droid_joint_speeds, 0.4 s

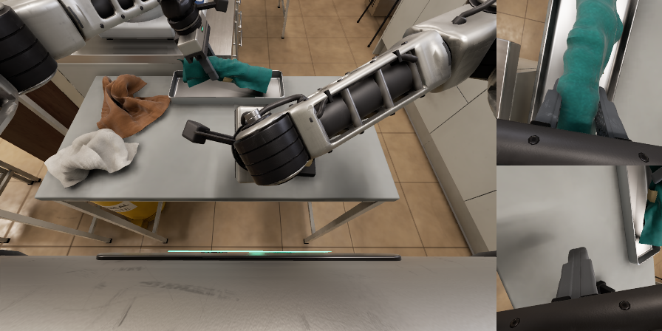R joints 86 15 -106 132 39 -90 29, 340 13 904, 58 17 -80, 81 0 59, 0. L joints 80 18 -85 50 96 -73 -61, 598 94 877, 5 -31 -95, -100 0 -5, 34. Torso joints 398. Base. Head 0 62. Camera 104 0 1252, 47 0 -88, 0 -100 0

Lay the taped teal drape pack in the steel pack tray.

[0.00, 0.00, 0.00, 0.00, 0.00, 0.00, 0.00, 1.00, -0.05, -0.06, -0.13, -0.12, 0.06, 0.16, -0.08, 0.73, -0.001, 0.000, 0.000, 0.000, 0.00, 0.00]
